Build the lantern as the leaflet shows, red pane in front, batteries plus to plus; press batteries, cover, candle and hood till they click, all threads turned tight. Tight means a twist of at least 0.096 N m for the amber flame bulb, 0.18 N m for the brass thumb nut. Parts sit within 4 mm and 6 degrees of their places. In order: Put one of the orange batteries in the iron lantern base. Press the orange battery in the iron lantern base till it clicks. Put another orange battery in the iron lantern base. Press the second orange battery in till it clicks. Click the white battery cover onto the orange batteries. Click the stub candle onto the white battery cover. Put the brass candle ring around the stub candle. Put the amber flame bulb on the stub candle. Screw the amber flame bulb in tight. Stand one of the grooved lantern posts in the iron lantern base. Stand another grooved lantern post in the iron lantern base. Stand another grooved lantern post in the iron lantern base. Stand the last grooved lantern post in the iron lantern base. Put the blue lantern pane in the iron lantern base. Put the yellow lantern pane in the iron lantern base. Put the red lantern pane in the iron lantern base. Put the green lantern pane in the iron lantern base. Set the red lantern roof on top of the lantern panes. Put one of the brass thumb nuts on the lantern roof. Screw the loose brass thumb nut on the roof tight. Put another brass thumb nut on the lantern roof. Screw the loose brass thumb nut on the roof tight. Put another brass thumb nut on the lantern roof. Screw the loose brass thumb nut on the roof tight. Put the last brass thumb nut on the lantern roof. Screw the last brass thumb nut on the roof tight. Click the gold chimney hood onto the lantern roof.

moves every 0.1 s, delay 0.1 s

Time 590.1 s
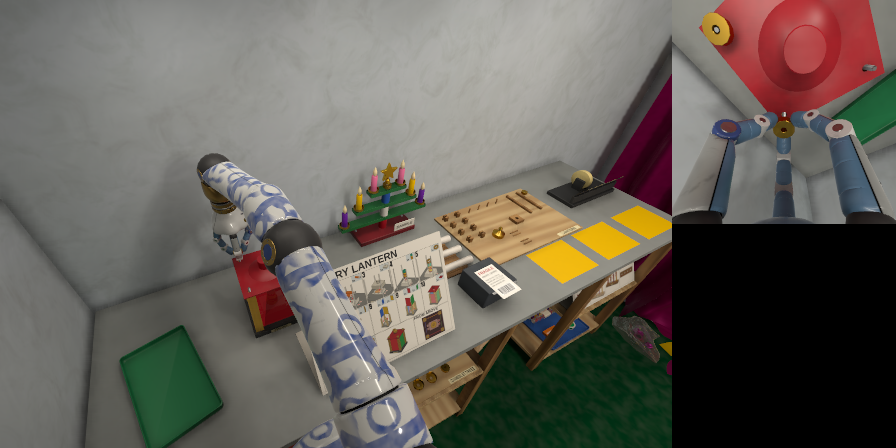C540 R433657409500600500438500421019t500483647i516508647m484509646e483593344

R500505500
R500504500
R500504500
R500504500
R500504500
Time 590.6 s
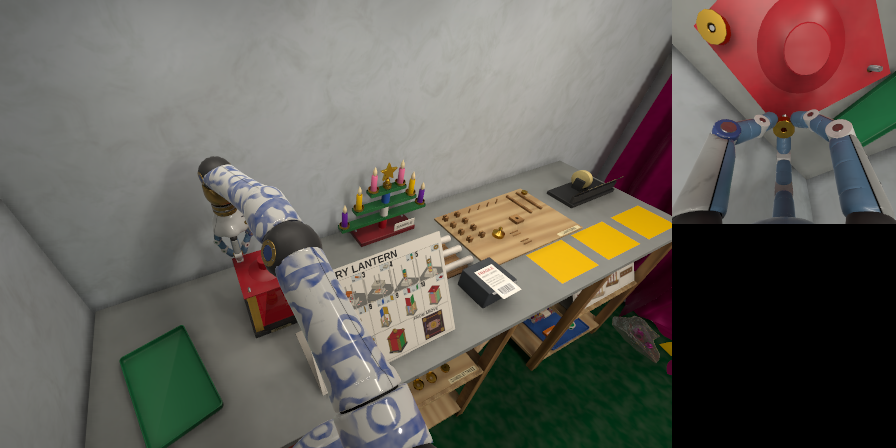C540 R433659409500600500438500421019t500483647i516508647m484509646e483594344

R500504499
R500505499
R500506500
R500506500
R500505500
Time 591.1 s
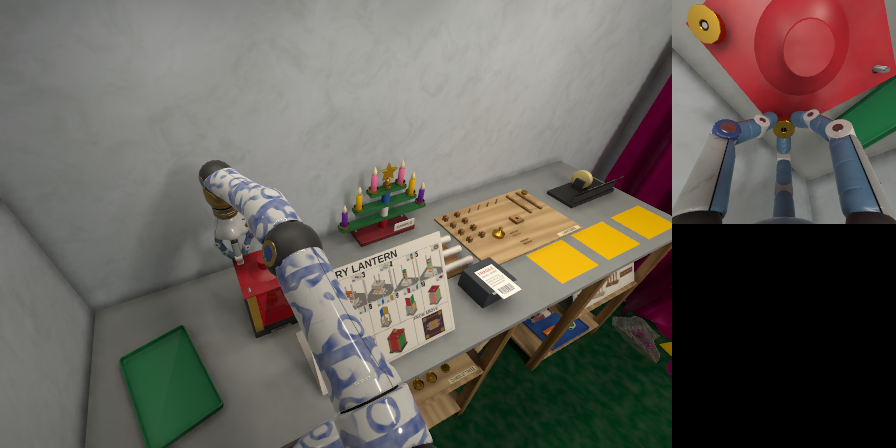C540 R433661409500600500438500421019t500483647i516508647m484509646e483594344

R501503500
R501502500
hold
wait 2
R500501500500513500500t500511495i487492493m512492494
R500502500500529499500t500512495i486492493m512491494
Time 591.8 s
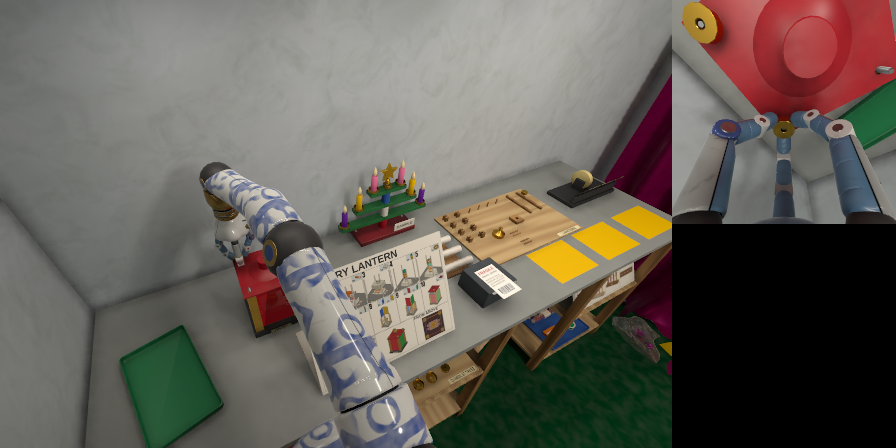C540 R433662409500600500438500421019t500483647i516509647m484509646e484594344

R500502500500544499500
R500502500500553500500
R500502499500558500500i486492492
R500502499500559500500m512491493
R500502500500559500500
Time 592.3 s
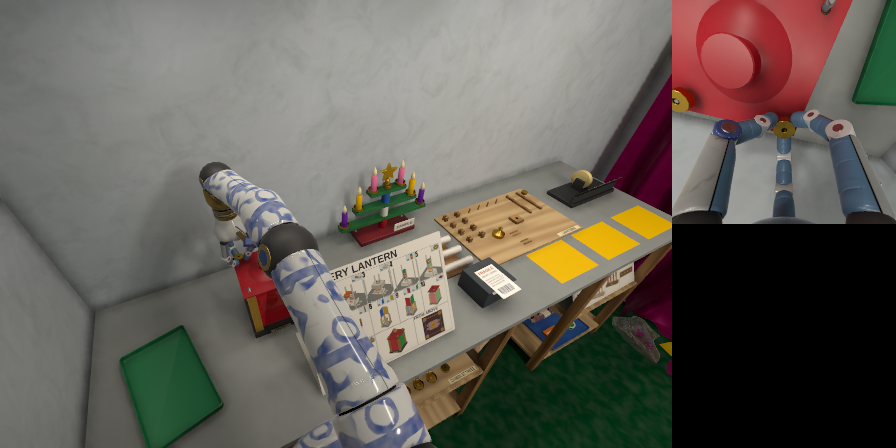C540 R433662408500600500400500490019t500484647i515509646m484509647e481595344

R500502500500559500500
R500502500500559499500
R499502500500558499500
R500502501500558500500
R500502501500559500500
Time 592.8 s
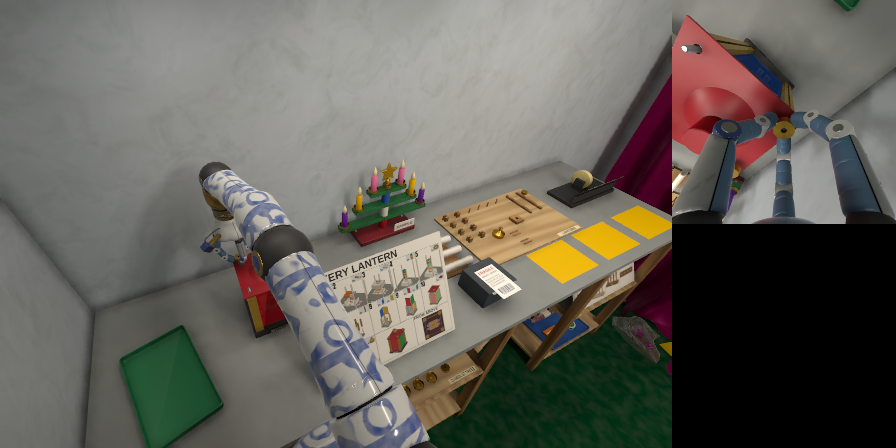C540 R433662408500600499445501584019t500483647i515509646m484509646e479595342

R500502501500559500500
R500502501500559500500
R500502501500559500500
R500502501500559499500
R500502501500559499500
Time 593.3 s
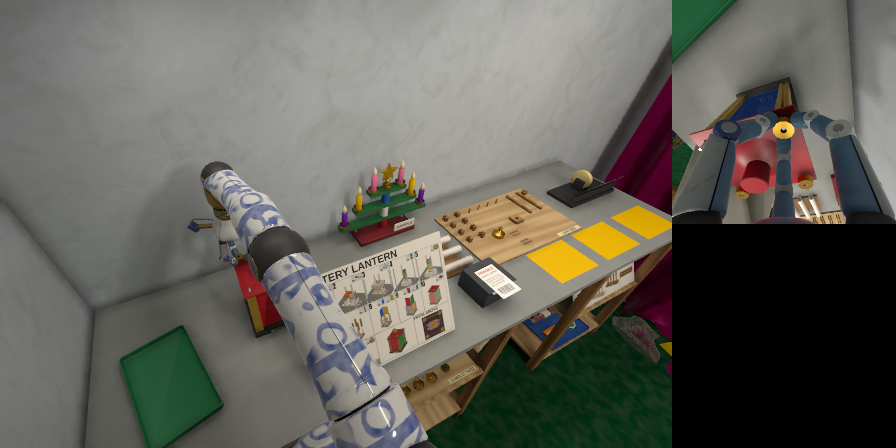C540 R432663409499600499558502582019t500483647i515509646m484509646e478595342

R501502501501559499500
R501501501501559500500
R501502501501558500500t500512494i487492494
R501502501500558499500
R501501501500557499500
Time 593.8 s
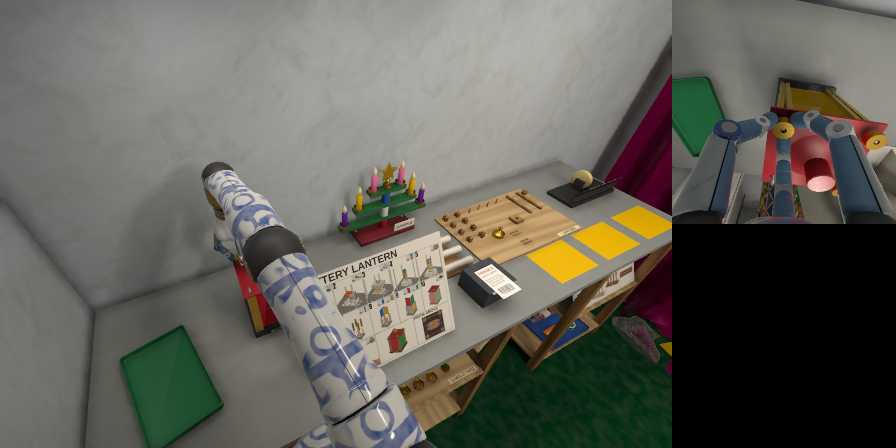C540 R433663409498600500600502498019t500483647i515509646m483509646e476593340

R501502500500546500500
R501502500500532500500t500509496i491493495m511494495
R500502500500517499500t500503499i497498499m504498499
Rt500499500i501500500m500501500
Ri501501500m499500500
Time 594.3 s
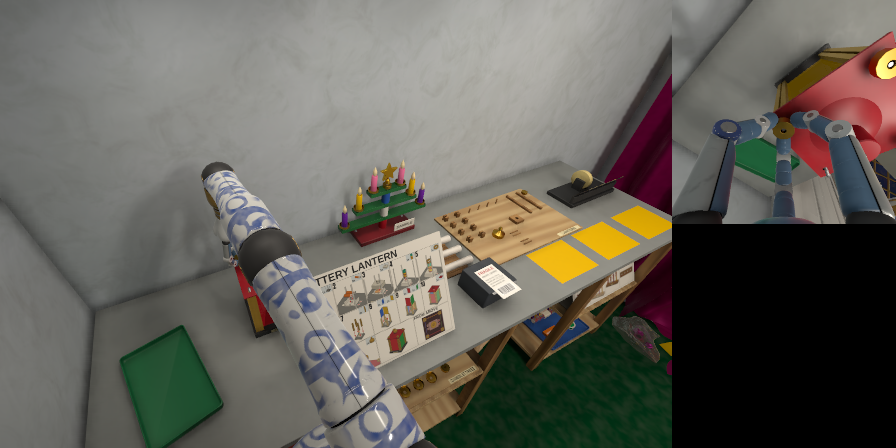C540 R433663409499600500573501432019t500483647i515509647m483510647e475594339

Rt500498500i501501500m498500500
Rt500498500i502501500m498501500
Rt500496500i503502500m497501500
Rt500497500
hold
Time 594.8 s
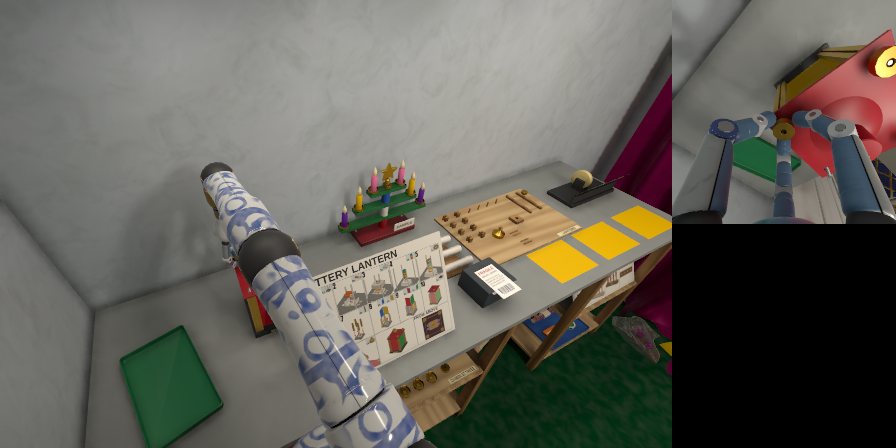C540 R433663409500600500573500432026t500480647i517511647m480511647e475594339

hold
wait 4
R500499500500487500500
R499498499499472500500
R499499499499458500500t500499500m501500500
R500500500500449501500m502500500
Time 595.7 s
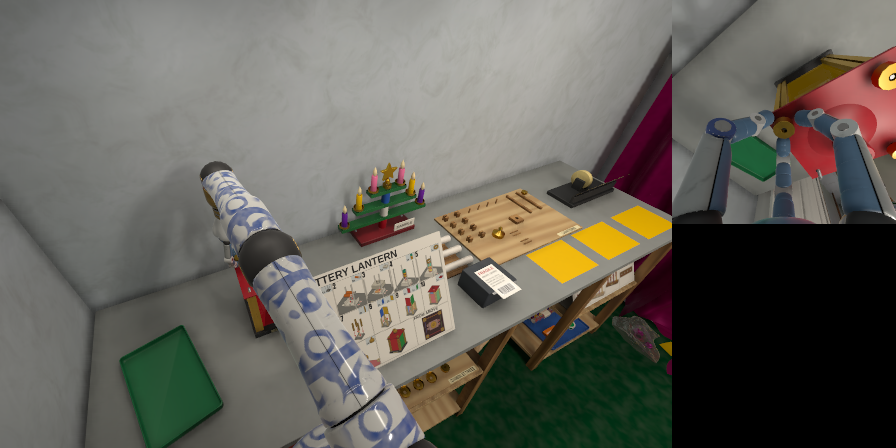C540 R433662409500600500585500448030t500478647i519512647m478511647e475595340

R500500500500444501500i501500500
R500501499500443500500
R499502499500443500500
R499501499500444501500
R500500500500444501500e507499505
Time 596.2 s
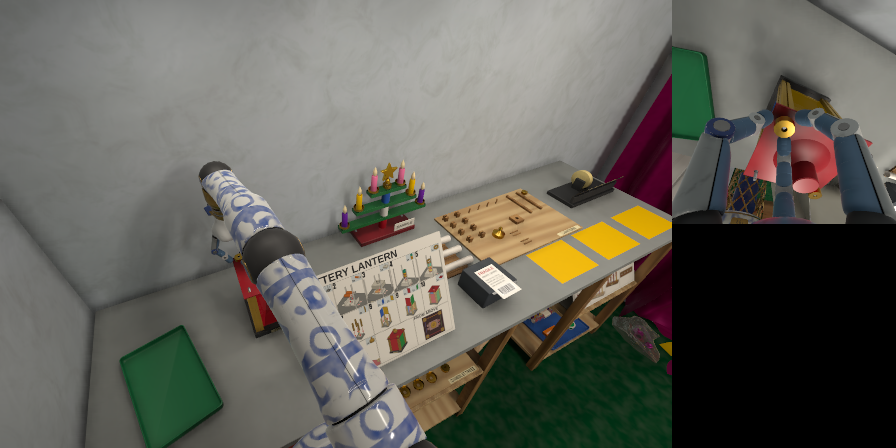C540 R432662408500600500590500544030t500477647i520512647m480511647e477594340

R501501500499444500500
R501501500499443500500
R500501499500443501500
R500501498500443501500
R501501499500443500500
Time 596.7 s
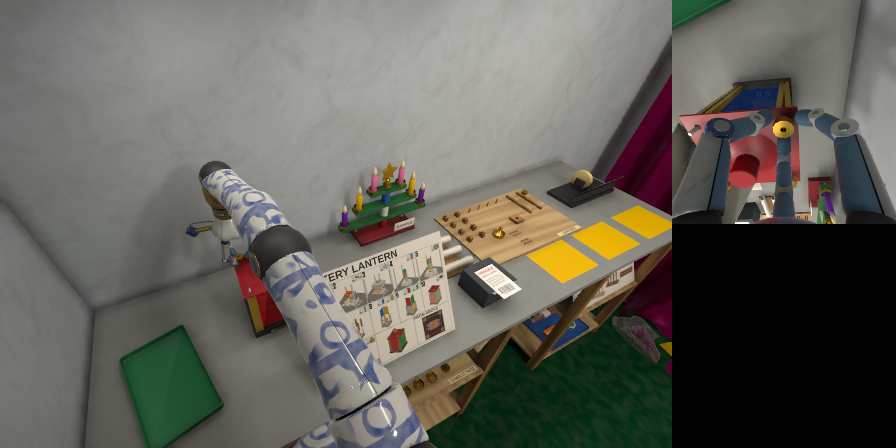C540 R432662408499600500507500600030t500477647i520512647m480511647e479594342

R501501500500444500500
R501501500500444500500
R501501499499444500500
R500501499499443500500
R500501500500443501500
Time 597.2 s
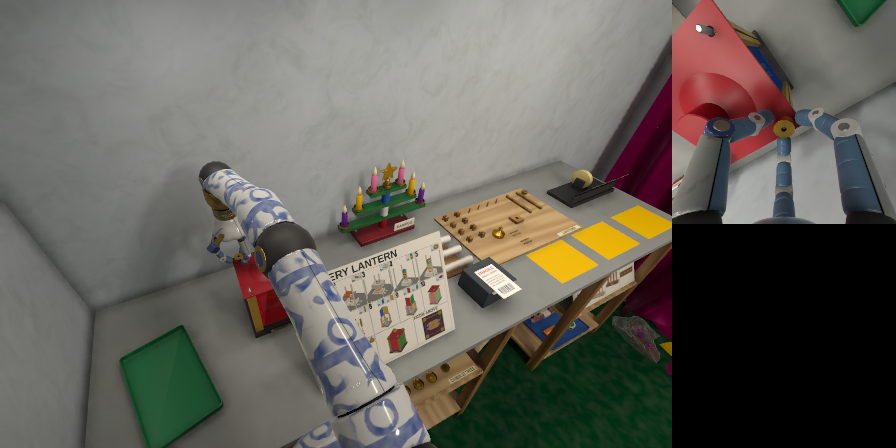C540 R433662408500600500417500556030t500477647i520512647m480511647e481594343

R501501500500443501500
R501501501500444500500
R500501501500444500500
R500501500500443500500
R501501500500443500500
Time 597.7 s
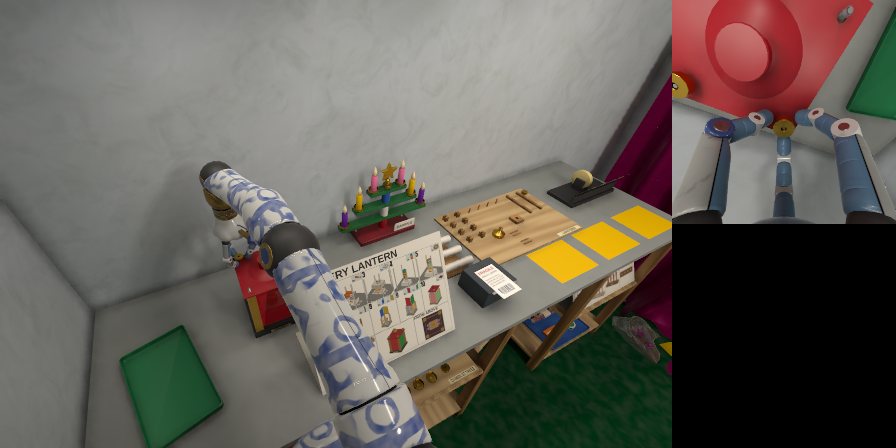C540 R433662408500600500410500456030t500477647i520512647m480511647e483595344

R501501501500444501500
R500501501500446501500
R500500500500456500500
R500500500500469500500t500503500i497498500m503498500
R500501500500484500500t500506500i495497500m505497500
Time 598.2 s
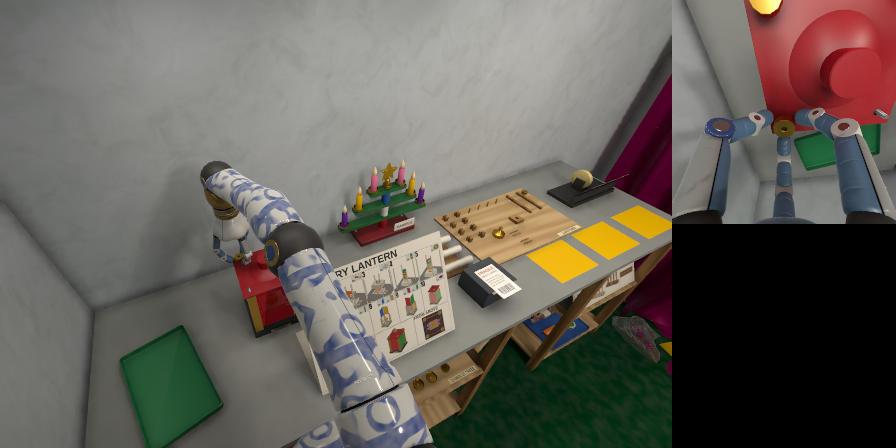C540 R433662409500600500486500401030t500477647i520512647m480511647e484595345

R500502500500495500500
Rt500506500i495497500m501499500
Rt500502499i498499499m503498499
Rt500505497i493496496m508495496
Rt500509495i488493493m514492493
R500501500m514492493
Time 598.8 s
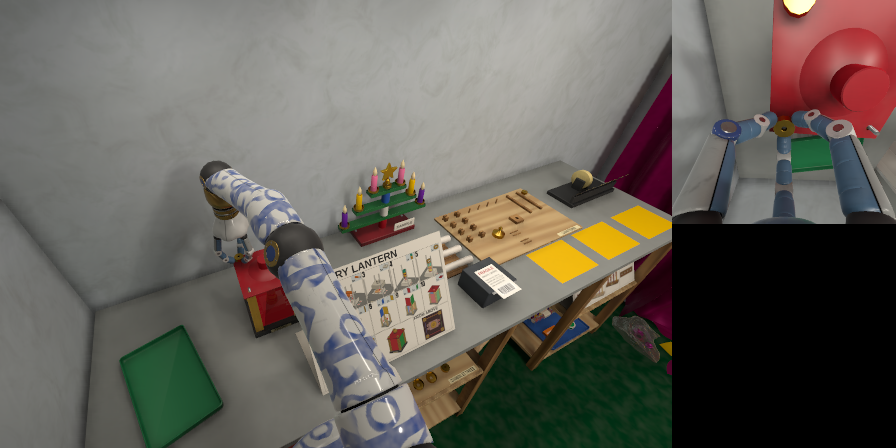C540 R433662409500600500500500400020t500483646i516509647m484509647e484596345

Rt500509496i488493494
hold
Ri487493494m513492493
Rt500510496i487493493
hold
Ri487492493m514491493
Rt500510495m514491492
Ri486492493
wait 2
R501500500500513500500
R501500499500528500500
R501501499500542500500
R501501499500551499500
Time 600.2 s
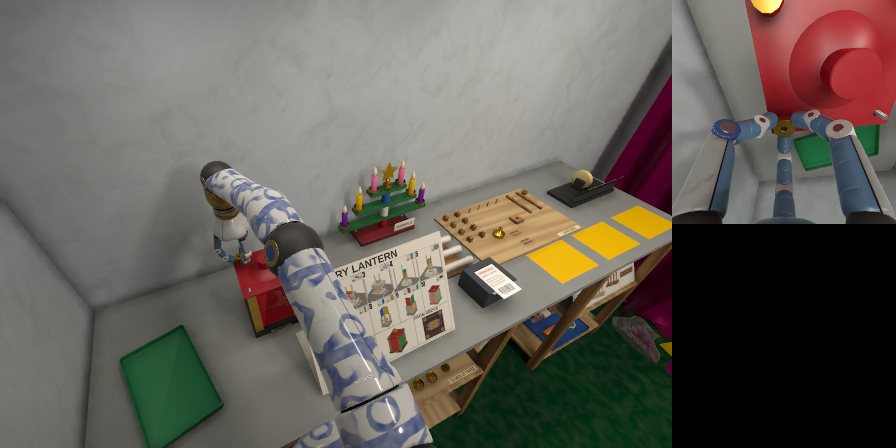C540 R433662409499600500473499404019t500483646i515509646m484509647e484595345

R500500499500556499500
R500500499500556500500
R500501499500557500500
R500501499500557499500
R500501499500557499500
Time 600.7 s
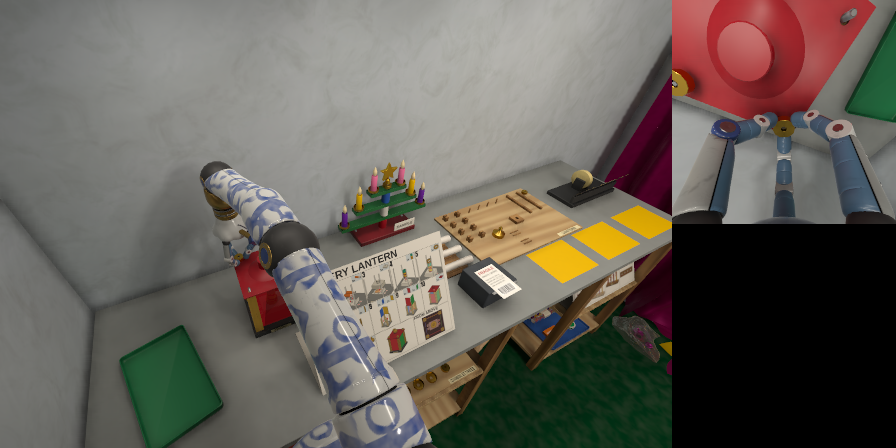C540 R433662408499600500404499474019t500483646i515509646m484509647e482594344

R500501499500556500500
R500500499500556500500
R500500499500557499500
R500501499500557499500
R499501499500557500500
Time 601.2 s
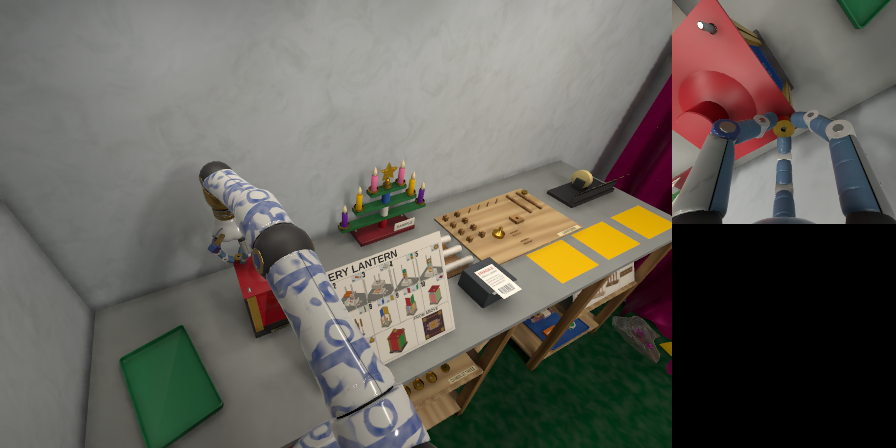C540 R433662408500600499429500570019t500483646i515509646m484509647e480594342

R499501500500556500500e500500499
R499501500500556500500
R500501500500557499500
R499501500500557499500m513490492
R499501500501557500500
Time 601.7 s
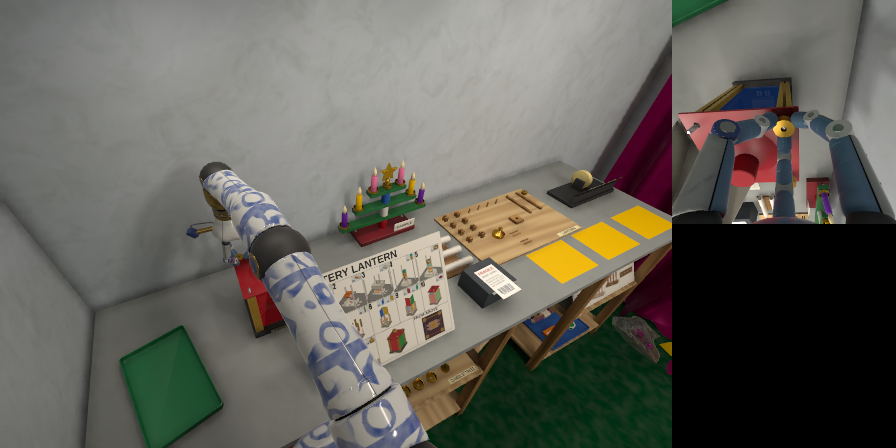C540 R433663408500600499526501597019t500483646i515509646m484510647e479595342

R500500500501556500500
R500501500500556500500
R500501500500557499500
R500500500500557499500
R500501500500557500500
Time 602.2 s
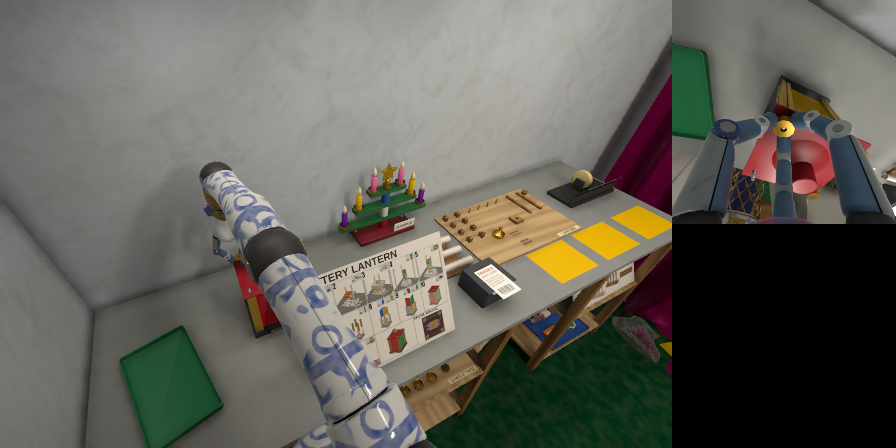C540 R433663409500600499597500526019t500483646i515509646m484509647e477595341

R500501500501557500500
R500501500501554499500
R500500500500543499500
R500500500500531500500t500508497i490494495m510493495
R500501500500516500500t500503499i496498499m504497499
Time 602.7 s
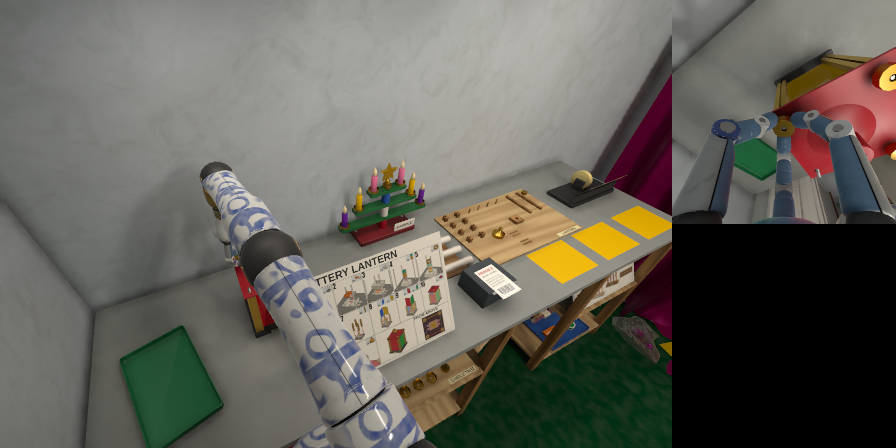C540 R433663409500600499579500439019t500483646i515509646m484509647e475595340

R500501500500505500500t500499500i501500500m499500500
Rt500499500i501501500m499500500
Rt500498499i501501499m498501499
Rt500498499i502501499m498501499
Rt500497500i502502500m497501500
Rm498501500
